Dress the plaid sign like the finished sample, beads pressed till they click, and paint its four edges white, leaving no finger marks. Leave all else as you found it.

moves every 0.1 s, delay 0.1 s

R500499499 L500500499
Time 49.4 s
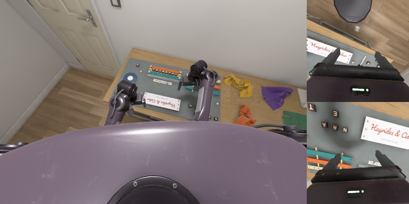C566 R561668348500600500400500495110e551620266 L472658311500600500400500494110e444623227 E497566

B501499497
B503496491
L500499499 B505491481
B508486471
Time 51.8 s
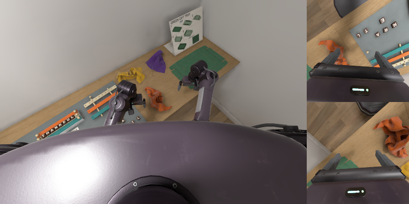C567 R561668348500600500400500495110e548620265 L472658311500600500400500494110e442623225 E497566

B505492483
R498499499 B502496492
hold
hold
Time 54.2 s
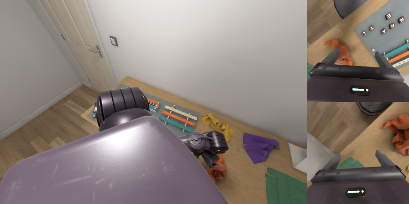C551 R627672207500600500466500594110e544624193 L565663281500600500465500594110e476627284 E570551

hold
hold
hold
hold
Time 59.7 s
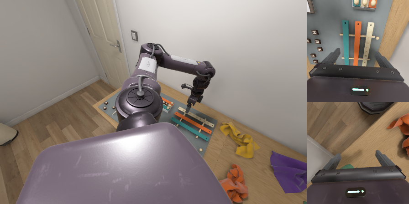C550 R623672192500600500477500597110e540624188 L566651366500600500560500580110e497557361 E577549

hold
hold
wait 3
L499498498
hold
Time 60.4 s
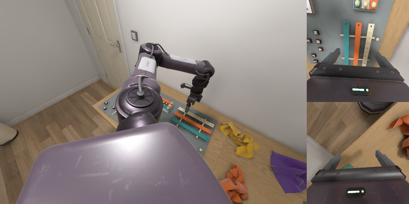C550 R623672192500600500477500597110e540624188 L566650367500600500560500580110e496557361 E577549

hold
L499501498500500500460
L499513498500500500460
L498527499501500500460
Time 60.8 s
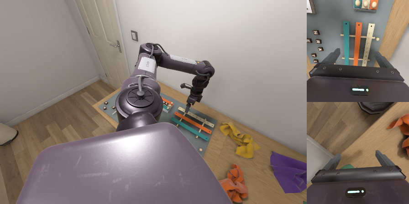C550 R623672192500600500477500597110e540624188 L566651366500600500560500580110e496557361 E577549

L498544500
L499556499
L499556499500500500460e524517494
L498547499500500500460
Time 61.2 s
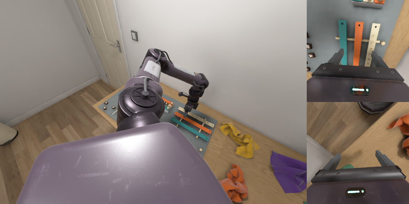C550 R623672192500600500477500597110e540624188 L565672367499600500560500580081e501562360 E577549

L498529499501500499474
L498513499
L499503499
L499500499500500500500
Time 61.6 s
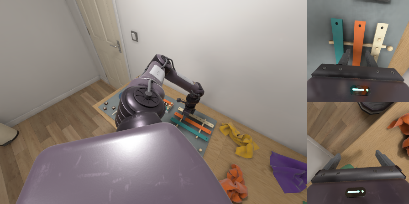C550 R623673192500600500477500597110e539624187 L565684367500600500560500580047e507568359 E577549

hold
hold
hold
hold
hold
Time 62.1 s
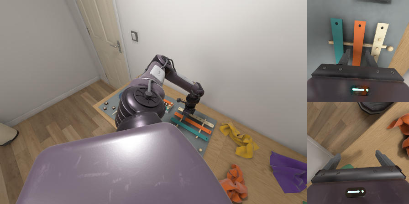C550 R623673192500600500477500597110e539624187 L565685367500600500560500580047e507568359 E577549

hold
L500505498
L500511497
L500512497
L500509498
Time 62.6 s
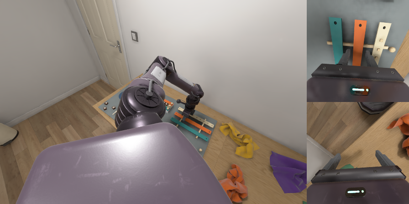C550 R623673192500600500477500597110e540625187 L565688366500600500560500580047e508569358 E577549

L499504499
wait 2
L499499499500500500460
L499499499500500500460
L499499498500500500460
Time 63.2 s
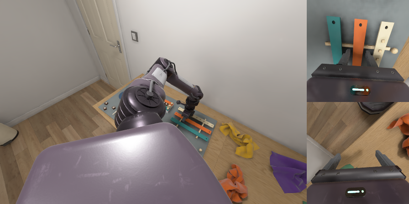C550 R623673192500600500477500597110e539624187 L565690366500600500560500580047e510571357 E577549

hold
hold
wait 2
L500499499500500500461
hold
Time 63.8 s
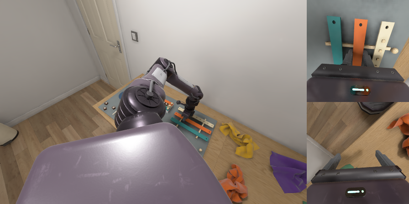C550 R623673192500600500477500597110e539624187 L565690366500600500560500580031e509571357 E577549

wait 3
L499499499
hold
hold
L499491499
L497484499
L485480497
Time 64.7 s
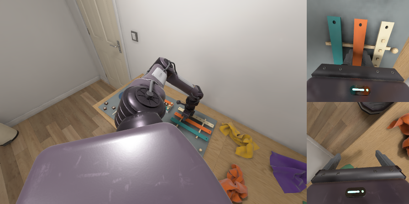C550 R623673192500600500477500597110e539624187 L565689366499600500560500580030e509570358 E577549

L469480495
L451484494
L438490493
L431494492
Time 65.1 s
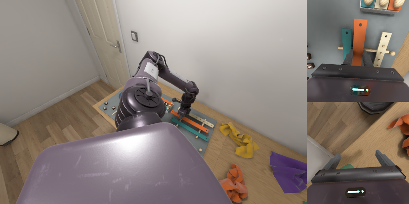C550 R622673192500600500477500597110e539625187 L553681365500600500560500580030e495564361 E577549

L432496491
L432497491
L500499499
hold
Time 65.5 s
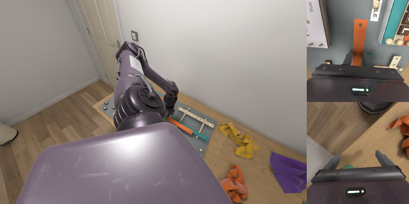C550 R623673192500600500477500597110e540624187 L523679361500600500560500580030e473554359 E577549

hold
hold
hold
hold
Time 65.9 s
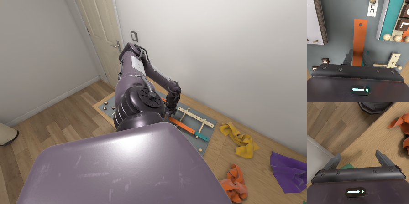C550 R623673192500600500477500597110e539624187 L530680362499600500560500580030e477557360 E577549

hold
hold
hold
hold
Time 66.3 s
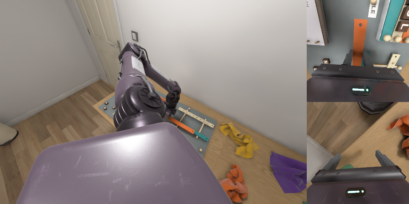C550 R623673192500600500477500597110e540624187 L530680362500600500560500580030e478557360 E577549

hold
hold
hold
hold
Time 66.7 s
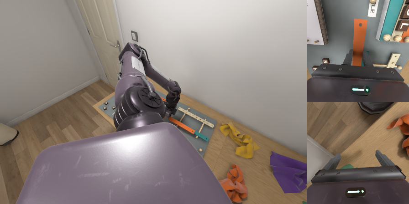C550 R623673192500600500477500597110e540624187 L530680362499600500560500580030e478557360 E577549

hold
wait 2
L505492509
L510484520
L514478528
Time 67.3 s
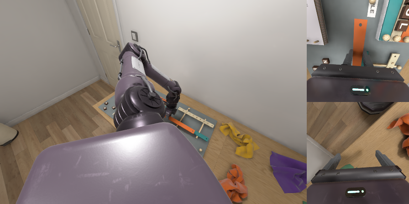C550 R623673192500600500477500597110e540624187 L531678364500600500560500580030e478556360 E577549

L515478529
L510485519
L503494506
L500498500
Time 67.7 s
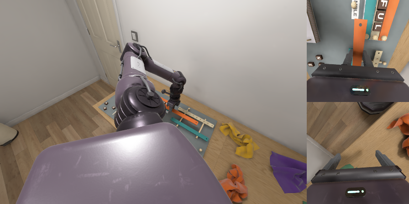C550 R623673192500600500477500597110e540624187 L537671375499600500560501580030e479556360 E577549

hold
hold
hold
B500500501
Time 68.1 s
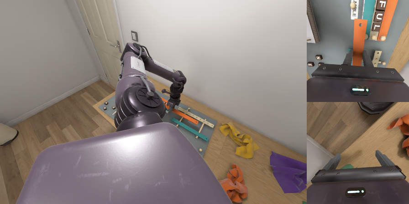C550 R623673192500600500477500597110e540624187 L537670376500600500560500580030e479556360 E577549

B499502507
B498505519
B497509533
B496512545
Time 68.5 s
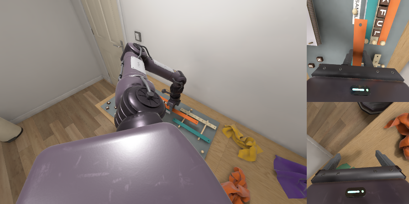C550 R623673192500600500477500597110e539625187 L537670376499600500560500580030e481556361 E577549

B494515555
B493517564
B492518570
B492519573
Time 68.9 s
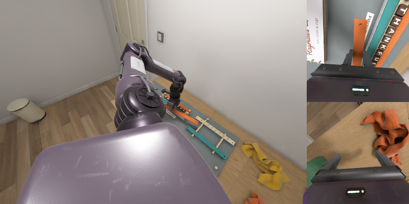C550 R623673192500600500477500597110e539624185 L537670376499600500560500580030e483556360 E577549

B492519573
B492519571
B493517567
B494515560
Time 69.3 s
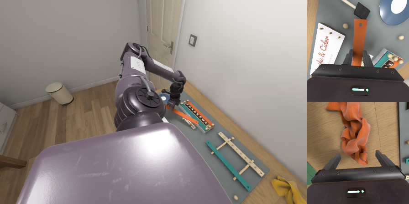C550 R623673191500600500477500597110e539624184 L537670375500600500560500580030e483556359 E577549

B495513551
B496511539
B497507527
B498503514
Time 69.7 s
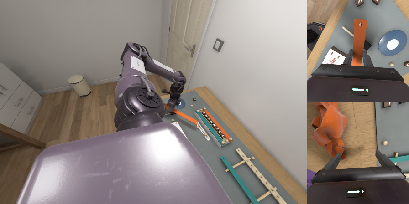C550 R623673191500600500477500597110e540624185 L538670375500600500560500580030e481556359 E577549

hold
hold
hold
hold
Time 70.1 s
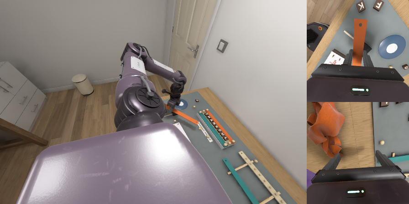C550 R623673192500600500477500597110e540624187 L538670376499600500560500580030e479556361 E577549

hold
R498499500
hold
hold
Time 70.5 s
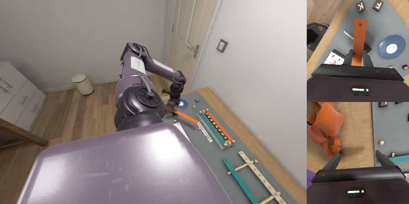C550 R623673192500600500477500597110e540624187 L537670376500600500560500580030e480556360 E577549

hold
E490500
E466500
E432501
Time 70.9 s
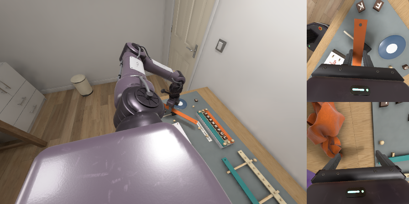C550 R624673194500600500475500597110e541624188 L534670376499600500558500582030e476556360 E575549

L499499499 E401501
E383502
E382502
E398501
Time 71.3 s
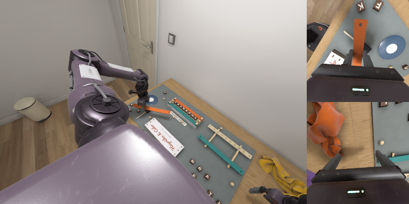C550 R628673247500600500438500578110e555624208 L472670377500600500520500598030e427556339 E551550

E430501
hold
hold
hold
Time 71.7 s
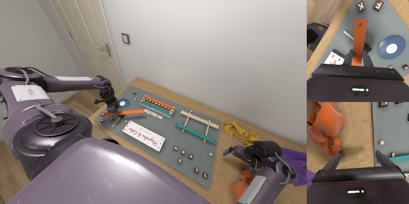C550 R618673284500600500417500556110e560624225 L430670362500600500490500599030e398556312 E534550

hold
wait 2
L502499497500501500500
L511501488500505500500
L522503478500510500500
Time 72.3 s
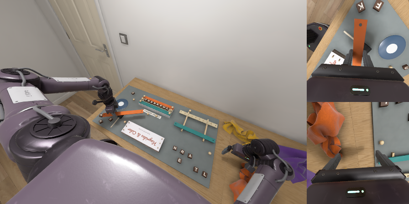C550 R617673285500600500417500556110e560624225 L430670361500600500489500599030e397556311 E534550

L534504466501516500500
L544506456500521500500
L547507451500523500500
L548508452500523500500
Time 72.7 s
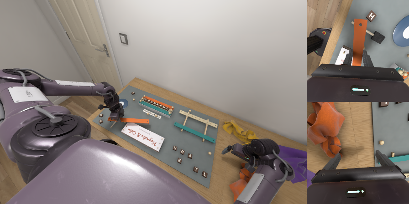C550 R617673285500600500417500556110e560624225 L444673348499600500513500599030e398557312 E534550

L543509456500521500500
L536510463499518500500
L522509478500511499500
L508508491500504499500
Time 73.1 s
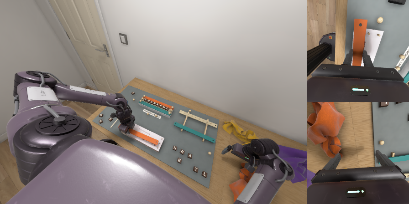C550 R617673286500600500417500556110e559624226 L462677329499600500543500590030e403563318 E534550

L501505497
hold
hold
hold
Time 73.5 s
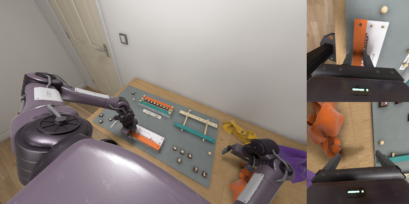C550 R617673285500600500417500556110e560624225 L464679327500600500547500589030e405565319 E534550

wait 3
L500500499
L500502499
L501504499
L501505499
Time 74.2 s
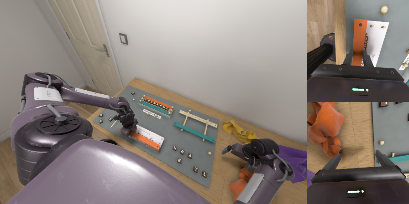C550 R617673286500600500417500556110e560624225 L464680327500600500546500589030e405565319 E534550

L500504499
L500504499
L500504499
L500504499e506500505
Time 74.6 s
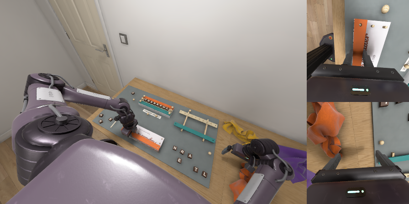C550 R617673286500600500417500556110e559624225 L464682327500600500546500589030e406566319 E534550

L500504499e506500505
L500504499e504502503
L500504498e503504501
hold
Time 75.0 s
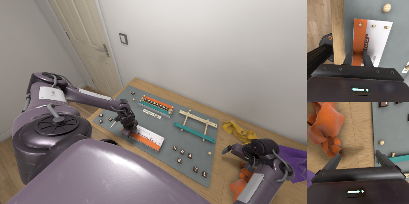C550 R617673285500600500417500556110e559624226 L464684327500600500546500589030e407566321 E534550

hold
hold
L500499499500500500510
L500499499500500500507
hold
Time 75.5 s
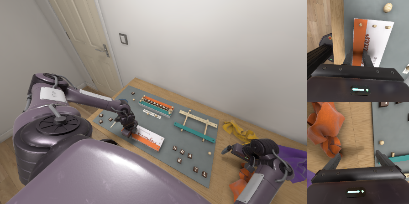C550 R617673286500600500417500556110e560624225 L464685327500600500546500589030e407567320 E534550

hold
hold
hold
hold
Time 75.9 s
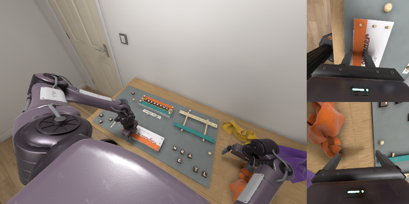C550 R617673286500600500417500556110e560624225 L464685327500600500546500589037e407567320 E534550

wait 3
L501489499
L501477499
L500468499
L500466498500500501510
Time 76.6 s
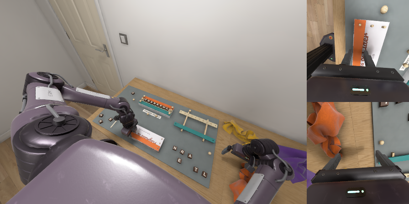C550 R617673285500600500417500556110e560624225 L464679327500600500546500589037e406565319 E534550

L500477498
L500491499
hold
hold
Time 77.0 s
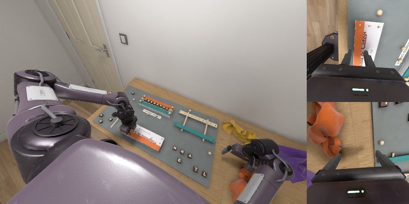C550 R617673286500600500417500556110e560624226 L464671327499600500546501589040e403561317 E534550

hold
hold
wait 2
B500500501
B501502507
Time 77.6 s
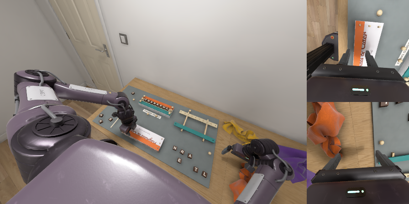C550 R617673286500600500417500556110e560624225 L464671327499600500546501589047e403561317 E534550

B501505518
B502508531
B503511543
B504514553
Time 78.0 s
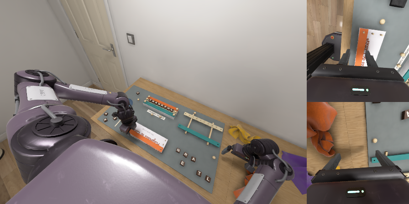C550 R617673286500600500417500556110e559624224 L464671328499600500546501589047e404561319 E534550

L499500500 B504517561
B504518568
B504519572
B504520574
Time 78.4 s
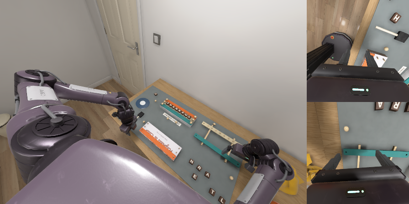C550 R617673285500600500417500556110e560624222 L464671327499600500546501589047e406561319 E534550

B504520574
B504519571
B504518566
B504516559
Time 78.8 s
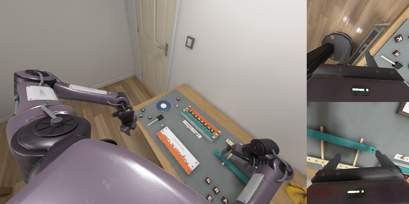C550 R617673285500600500417500556110e560624223 L464671327499600500546501589047e406561318 E534550

B503513551
B502510540
B502507528
B501504515
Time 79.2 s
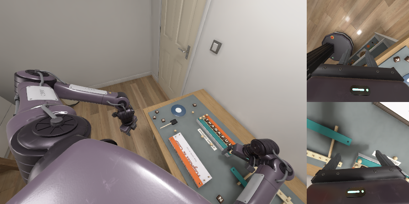C550 R618673285500600500417500556110e560624224 L465671327499600500546501589047e405561317 E534550

hold
hold
hold
hold
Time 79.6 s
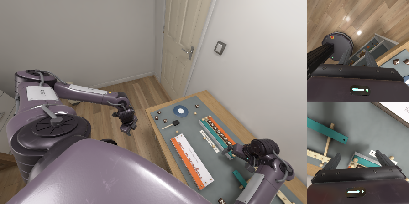C550 R617673285500600500417500556110e560624225 L464671327499600500546501589047e403562317 E534550

hold
E498500
E484500
E457500
